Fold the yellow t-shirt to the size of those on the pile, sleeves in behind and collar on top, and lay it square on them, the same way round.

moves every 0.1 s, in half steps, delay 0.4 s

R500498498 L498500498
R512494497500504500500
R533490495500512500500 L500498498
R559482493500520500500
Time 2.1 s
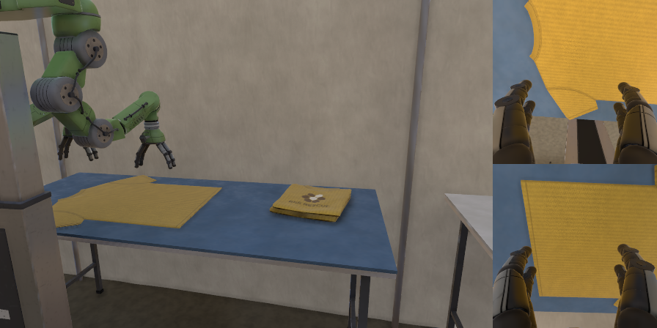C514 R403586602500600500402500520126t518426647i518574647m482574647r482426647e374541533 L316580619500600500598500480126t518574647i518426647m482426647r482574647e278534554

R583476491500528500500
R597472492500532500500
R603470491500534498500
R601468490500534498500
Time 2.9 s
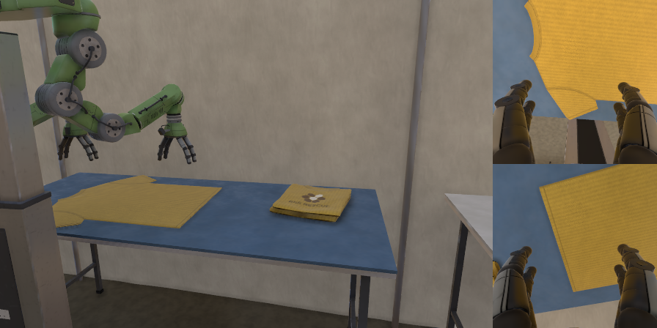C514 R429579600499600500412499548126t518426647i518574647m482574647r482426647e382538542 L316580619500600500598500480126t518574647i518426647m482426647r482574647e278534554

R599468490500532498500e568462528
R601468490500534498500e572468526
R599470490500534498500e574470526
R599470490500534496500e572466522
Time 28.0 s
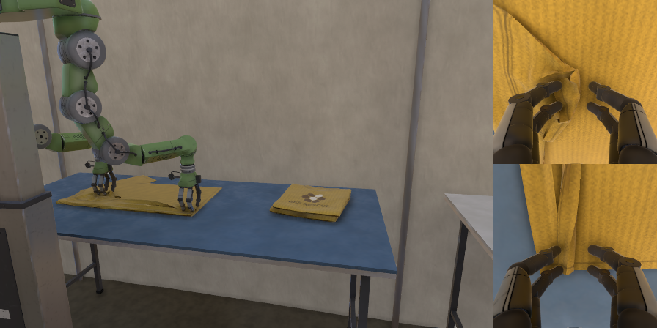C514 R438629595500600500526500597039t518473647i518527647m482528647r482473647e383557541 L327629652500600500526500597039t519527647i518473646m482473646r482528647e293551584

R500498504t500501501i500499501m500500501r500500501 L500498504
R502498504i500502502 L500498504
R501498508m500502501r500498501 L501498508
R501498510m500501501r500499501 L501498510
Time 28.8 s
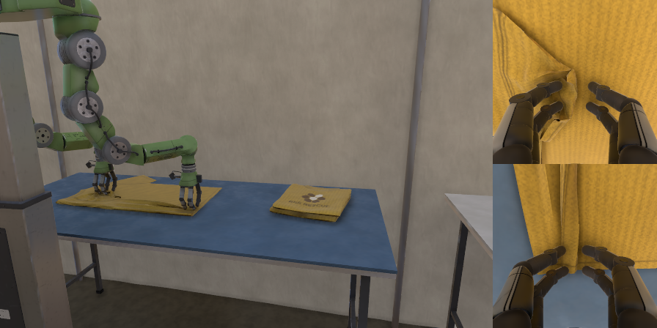C514 R439630597500600500526500597023t518480646i518518646m482519645r482482645e385557543 L327629654500600500526500597038t519527646i518473646m482473646r482527647e294550586

R507490533 L507490531
R507486531 L509486533
R507478531 L509478533
R507470531t500497501i500503501m500502501r500497501 L508470529
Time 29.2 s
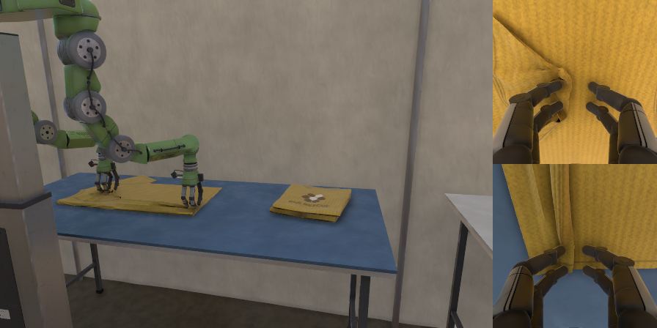C514 R440629602500600500526500597023t518480646i518519646m482520646r482481646e387556546 L329629659500600500525500597038t519527646i518473646m482473646r482527647e296548590

R508460527t500494501i500507501m500506501r500493501 L506462527
R506454523 L504454522
R502450518r500496500 L503450516
R501448514 L501450514
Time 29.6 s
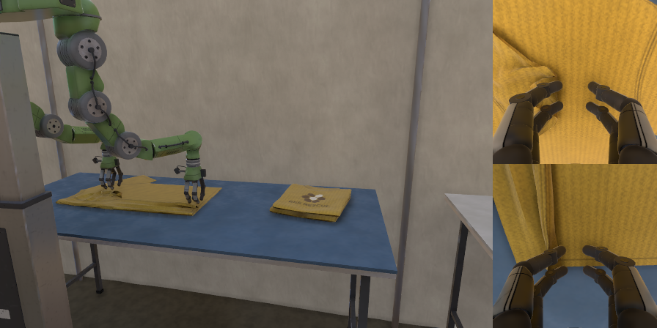C514 R442626609500600500526500597024t518480646i518520646m482521646r482480646e391555551 L331626666500600500526500597038t519527646i518473646m482473646r482527647e299543598

R499464506 L499464508
R500486502
hold
hold
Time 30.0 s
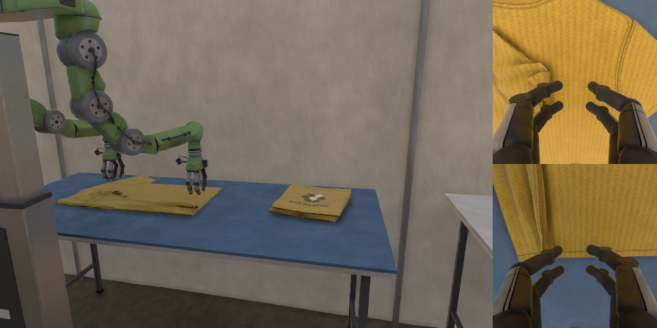C514 R443617614500600500526500597036t518474647i518526647m482526647r482474647e393552555 L332616671500600500526500597038t519527646i518473646m482473646r482526647e300539601

R498498498
L498498498
hold
R491500487 L495500484
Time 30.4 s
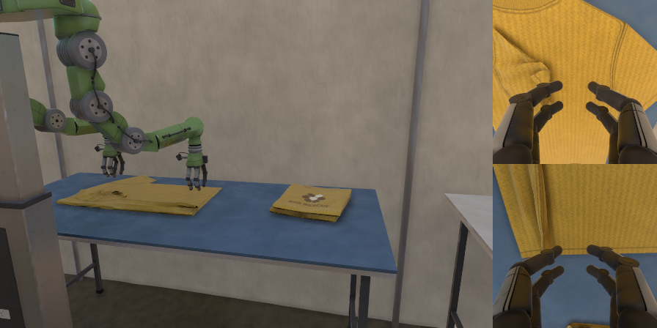C514 R444614615500600500526500597036t518474647i518526647m482526647r482474647e394551556 L332613672500600500526500597038t519527646i518473646m482473646r482526647e300538602

R484502473 L493502465
R478508454 L489508443
R473512440 L486514429
R470518433 L485522416
R470524431 L483526412
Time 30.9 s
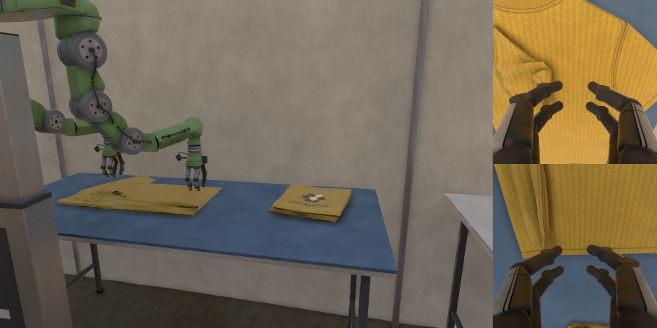C514 R443614613500600500526500597036t518474647i518526647m482526647r482474647e393552555 L332614670500600500525500597038t519527646i518473646m482473646r482526647e300539601

R470530431 L483530412
R471532435 L483532414
R473532443 L486534423
R478530454 L489536437
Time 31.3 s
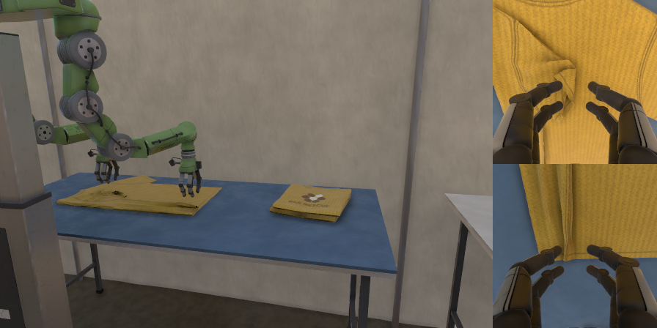C514 R438617601500600501526499597036t518474647i518526647m482526647r482474647e386555545 L330617654500600501525499597038t519527646i518473646m482473646r482526647e295547587

R486530471 L491536459
R493528487 L496532482
R500522502 L502522504
R503514512 L504512518
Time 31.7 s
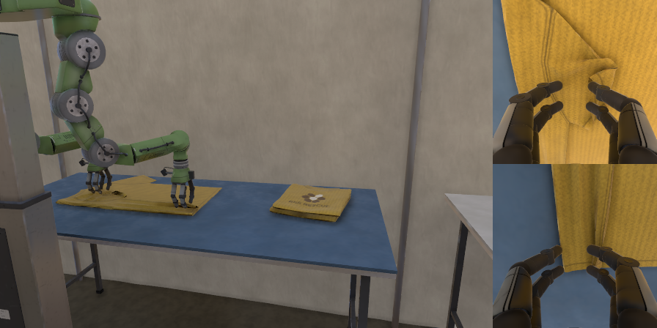C514 R432624588500600500526500597036t518474647i518526647m482526647r482474647e377557535 L327624637500600501526499597038t519527646i518473646m482473646r482526647e289554572

R504506520 L508504529
R506500525 L507502531
R506498525 L509498533
R506498525 L509498535
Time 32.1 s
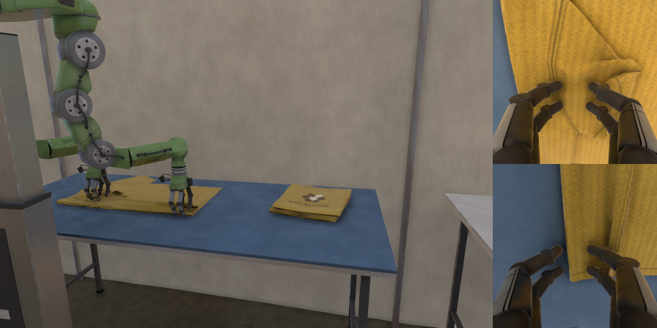C514 R431630586500600500526500597036t518474647i518526647m482526647r482474647e375558533 L327630635500600500526500597038t519527646i518473646m482473646r482526647e287555569

R506500525 L507498535
R508500527 L507498535
R508498529 L509498535
R506498529 L509498533
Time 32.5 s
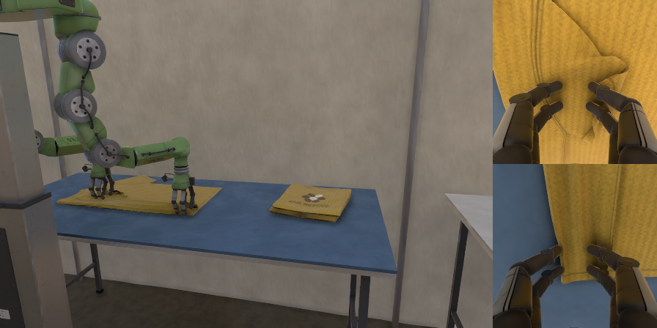C514 R433630591500600500526500597036t518474647i518526647m482526647r482474647e378558536 L329630642500600500526500597038t519527646i518473646m482473646r482526647e290554575

R508498529 L509498535
R508498527 L507498535
R508498529 L509498535
R507498531 L509498533
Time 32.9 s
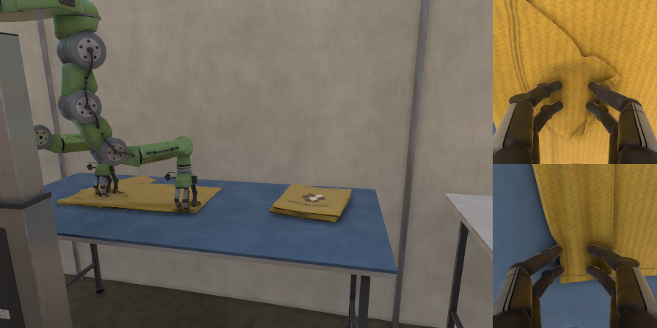C514 R434630598500600500526500597036t518474647i518526647m482526647r482474647e382558541 L331631650500600500526500597038t519527646i518473646m482473646r482526647e294551583

R505498531 L507498535
R506498529 L507498535
R508496529 L509496533
R507494531 L508494529
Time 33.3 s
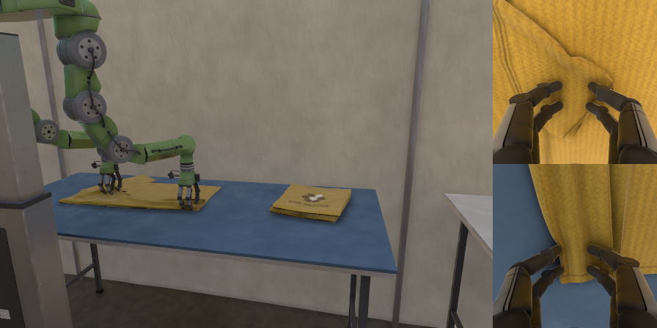C514 R436630604500600500526500597036t518474647i518526647m482526647r482474647e386557545 L333631657500600500526500597038t519527646i518473646m482473646r482526647e298547591

R507488533 L506488527r500501500
R507480533 L504480522
R507464531 L503466516
R508452529 L501452508
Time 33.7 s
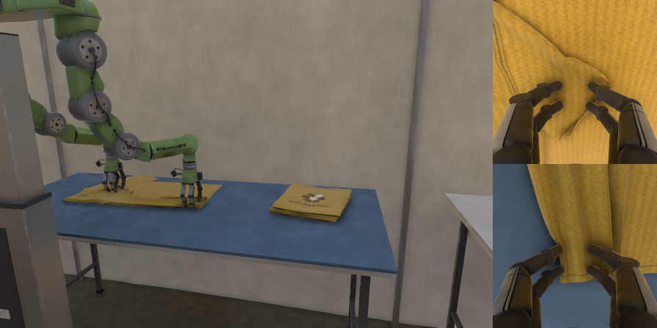C514 R438630611500600500526500597036t518474647i518526647m482526647r482474647e389555551 L335630665500600500526500597038t519527646i518473646m482473646r482526646e301541599

R506444525 L500444504
R504442518 L498442500
R501458510 L496460498
hold
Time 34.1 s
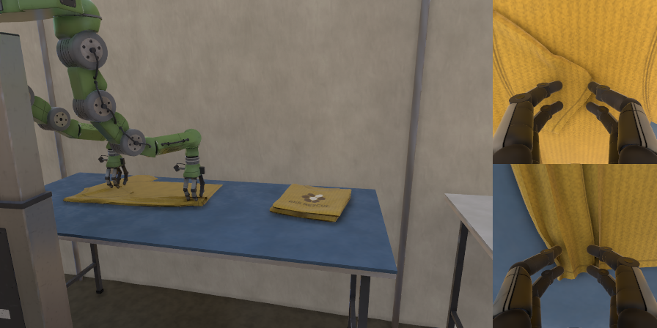C514 R440625618500600500526500597036t518474647i518526647m482526647r482474647e393553556 L336625670500600500525500597038t519527646i518473646m482473646r482527647e303537604

hold
R498500500
L498498496
R493500493 L489498483
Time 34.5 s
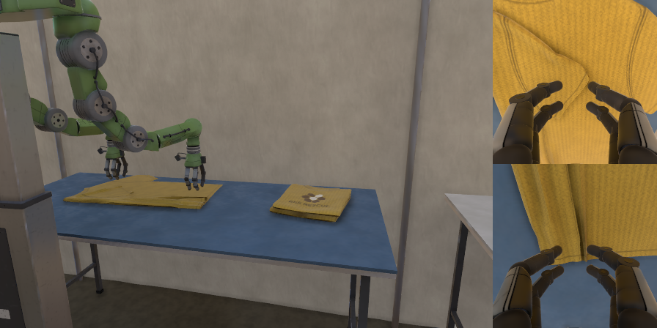C514 R441615622500600500526500597036t518474647i518526647m482526647r482474647e394551559 L336616670500600500526499597038t519527646i518473646m482473646r482527647e302538602

R487502485 L477500466
R480506478 L463502445
R476510474 L454504430
R476516474 L452510424
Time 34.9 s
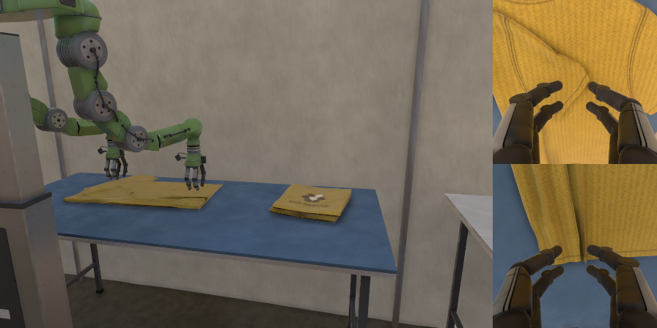C514 R441616622500600500526500597036t518474647i518526647m482526647r482474647e395550560 L336616670500600500526500597038t519527646i518473646m482473646r482527647e302537602

R480518478 L454514426
R483522483 L458518432
R487524487 L461522437
R487528487 L467528439
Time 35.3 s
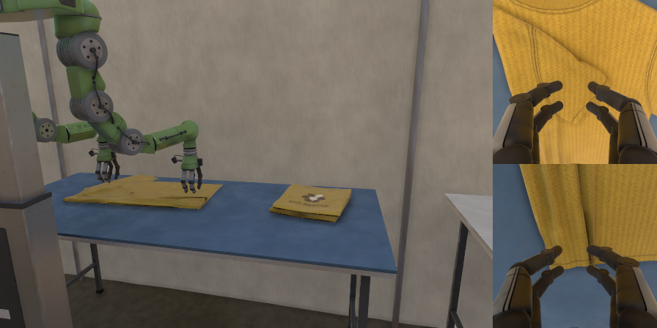C514 R437618617500600500526500597036t518474647i518526647m482526647r482474647e391552556 L328616658500600501525499597038t519527646i518473646m482473646r482527647e296546590

R489530489 L469534441
R493526491 L474538452
R495520494 L481536466
R498516498 L492528481
